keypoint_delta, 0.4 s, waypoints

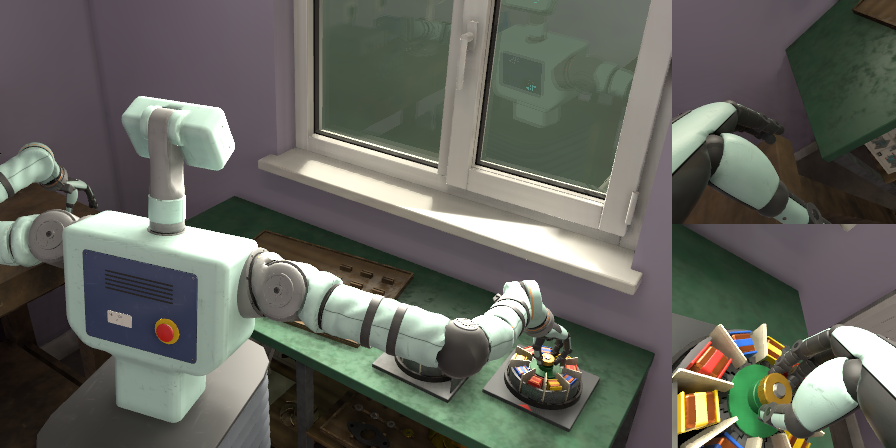R 457 944 1117, -1 100 0, 96 1 28, 20, tips 11 23 104, 21 56 105, 4 56 104. L -622 812 1493, 0 100 0, -34 0 -94, 81, tips 13 10 103, 18 -89 104, 3 -90 105. Base. Camera 1782, 1 49 87, 100 -1 0

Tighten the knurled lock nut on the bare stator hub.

R499499500520501527484500475t506534484i496479492m501484493 L499501501501499499501499499 B500500500
